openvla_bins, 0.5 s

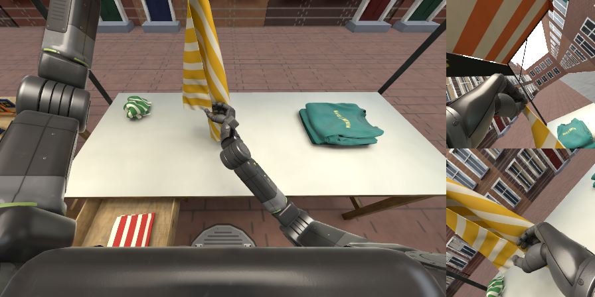R -45 -150 559, -76 -49 42, 65 -62 44, 22, tips 15 28 124, 21 65 125, 4 65 125, -13 66 121, -28 68 109. L -69 -386 320, 86 23 46, -50 54 67, 0, tips 11 -42 124, 21 -46 124, 2 -49 127, -13 -47 122, -27 -49 109. Base. Head 0 54. Camera 1446, 0 -58 -81

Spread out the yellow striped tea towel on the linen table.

127 129 128 129 140 147 59 128 128 128 128 128 128 128 128 128 128 128 128 128 128 128 128 128 128 128 128 128 0 128 128 128 128 128 128 128 128 128 128 128 128 128 128 128 128 128 128 128 128
